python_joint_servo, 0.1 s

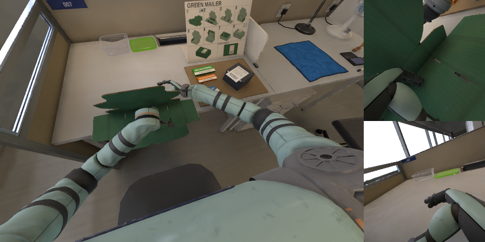R joints 42 41 -47 85 95 -15 34, 576 -58 57, 1 91 -42, 100 1 5, 81, tips 15 -11 102, 18 89 104, 4 90 106. L joints 38 13 -48 109 38 -114 92, 442 -2 16, -2 1 -100, -99 10 2, 81, tips 13 10 103, 18 -89 104, 4 -89 106. Torso joints 202. Base. Head -16 53. Camera 149 -21 552, 42 -17 -89, -28 -96 5
right.servo_j([0.739, 0.707, -0.812, 1.480, 1.657, -0.260, 0.595])
right.gripper.move(0.081)
right.move_thumb(0.015, -0.011, 0.102)
right.move_index(0.018, 0.089, 0.104)
right.move_middle(0.004, 0.090, 0.106)
left.servo_j([0.658, 0.235, -0.838, 1.894, 0.660, -1.993, 1.604])
left.gripper.move(0.081)
left.move_thumb(0.013, 0.010, 0.103)
left.move_index(0.018, -0.089, 0.104)
left.move_middle(0.004, -0.089, 0.106)
torso.move(0.202)
base.move(0.000, 0.000, 0.000)
head.move(-0.284, 0.932)

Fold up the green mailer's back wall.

right.servo_j([0.780, 0.621, -0.747, 1.312, 1.832, -0.363, 0.506])
right.move_thumb(0.015, -0.016, 0.100)
left.servo_j([0.660, 0.234, -0.832, 1.870, 0.686, -1.982, 1.592])
left.move_thumb(0.013, 0.011, 0.103)
left.move_middle(0.006, -0.087, 0.107)
